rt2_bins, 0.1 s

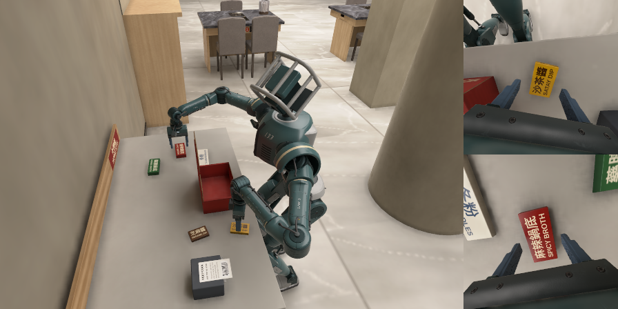R 504 -388 828, 0 -1 -100, 100 1 0, 78. L 288 236 834, 1 0 -100, 33 94 0, 78. Base. Camera 479 1028 1810, -16 -78 -61, -98 20 -1

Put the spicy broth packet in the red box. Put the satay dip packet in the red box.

0 128 128 122 128 128 128 74 129 129 121 128 128 128 74 128 128 128
